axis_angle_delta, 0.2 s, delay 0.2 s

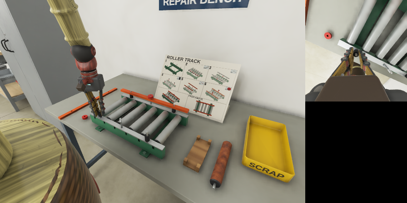R 367 333 98, 0 0 -100, 69 -72 0, 18. Camera 174 -271 498, 56 64 -52, 74 -67 -3

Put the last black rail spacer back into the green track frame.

position: 0.0 0.0 -0.9; rotation: 0.95 -0.27 -0.18 0.1; gripper: 1.3
